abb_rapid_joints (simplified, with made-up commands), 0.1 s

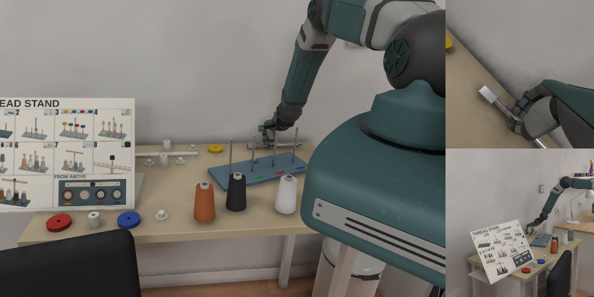R joints 46 77 76 -19 -4, 538 -479 796, 8 -14 -99, 72 -67 16, 9, tips 15 36 123, 24 59 125, 7 59 125. Torso joints 760. Base. Camera 22 497 1309, 54 -72 -44, -79 -61 3
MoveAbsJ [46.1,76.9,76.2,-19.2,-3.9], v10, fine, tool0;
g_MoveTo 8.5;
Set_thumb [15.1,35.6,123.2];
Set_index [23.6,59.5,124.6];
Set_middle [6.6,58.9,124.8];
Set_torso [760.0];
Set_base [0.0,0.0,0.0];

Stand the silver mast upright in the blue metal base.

MoveAbsJ [45.6,75.9,79.3,-21.3,-4.2], v150, fine, tool0;
g_MoveTo 0.0;
Set_thumb [15.4,42.2,121.4];
Set_index [23.0,56.9,123.6];
Set_middle [6.2,53.9,122.8];
Set_base [0.1,0.0,0.0];
